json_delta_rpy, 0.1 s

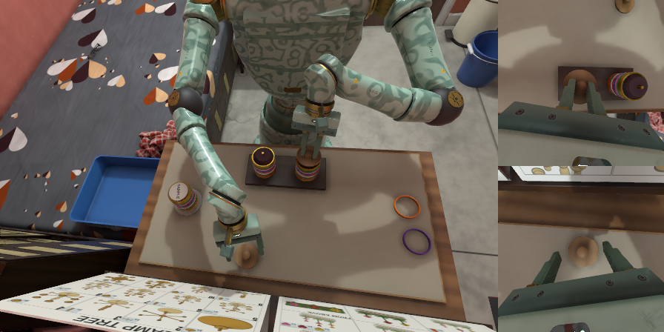R 718 -95 57, 40 12 -91, 29 -96 -1, 79. L 447 60 145, 42 -8 -90, -19 -98 0, 22. Base. Camera 829 23 785, -45 -17 -88, -13 98 -12

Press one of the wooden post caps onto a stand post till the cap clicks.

{"left": {"grip": 0.11}}
